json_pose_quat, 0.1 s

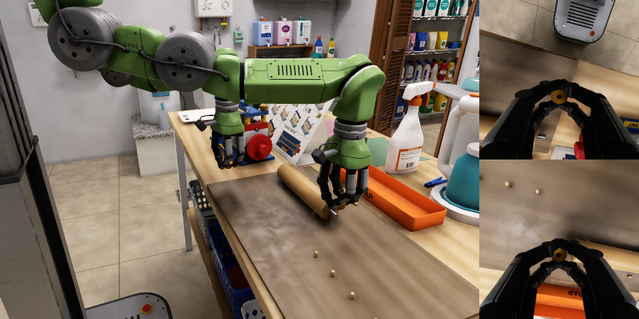R 557 -407 82, -1 1 -100, -21 98 1, 0, tips 19 -3 146, 18 3 146, -18 2 146, -18 -4 146. L 413 -119 78, -1 1 -100, -19 98 1, 0, tips 18 6 146, 18 -2 145, -18 -6 147, -18 5 146. Base. Camera 140 -877 443, 34 85 -40, 92 -38 -1
{"right": {"position": [0.557, -0.407, 0.082], "rotation": [0.004, 0.105, -0.994, -0.006], "gripper": 0.000, "thumb": [0.019, -0.003, 0.146], "index": [0.018, 0.003, 0.146], "middle": [-0.018, 0.002, 0.146], "ring": [-0.018, -0.004, 0.146]}, "left": {"position": [0.413, -0.119, 0.078], "rotation": [0.005, 0.095, -0.995, -0.004], "gripper": 0.000, "thumb": [0.018, 0.006, 0.146], "index": [0.018, -0.002, 0.145], "middle": [-0.018, -0.006, 0.147], "ring": [-0.018, 0.005, 0.146]}, "base": [0.000, 0.000, 0.000]}

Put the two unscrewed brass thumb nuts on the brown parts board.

{"right": {"position": [0.560, -0.442, 0.055], "rotation": [-0.002, 0.014, -1.000, -0.001], "thumb": [0.018, 0.001, 0.144], "index": [0.018, -0.004, 0.143], "middle": [-0.018, -0.004, 0.144], "ring": [-0.018, 0.003, 0.143]}, "left": {"position": [0.405, -0.149, 0.052], "rotation": [0.002, 0.013, -1.000, -0.002], "thumb": [0.018, -0.003, 0.142], "index": [0.018, 0.009, 0.140], "middle": [-0.018, 0.010, 0.139], "ring": [-0.018, -0.010, 0.139]}}
